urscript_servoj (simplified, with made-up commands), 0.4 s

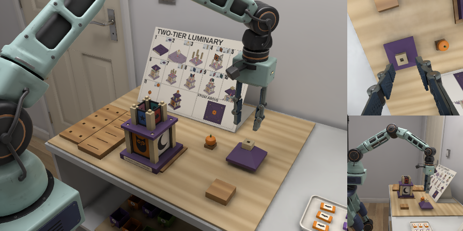R joints 2 51 -35 75 30 64 -40, 583 -227 955, -1 1 -100, 0 100 1, 45. Torso joints 388. Base. Camera -156 -507 1447, 69 50 -53, 57 -82 -3
servoj([0.0414, 0.8872, -0.6043, 1.3123, 0.5241, 1.1099, -0.7065])
rq_move(172)
set_torso([0.388])
set_base([0.000, 0.000, 0.0000])

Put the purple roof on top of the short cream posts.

servoj([0.0754, 0.9566, -0.5705, 1.3031, 0.5484, 1.0351, -0.7275])
set_base([0.000, 0.000, -0.0001])
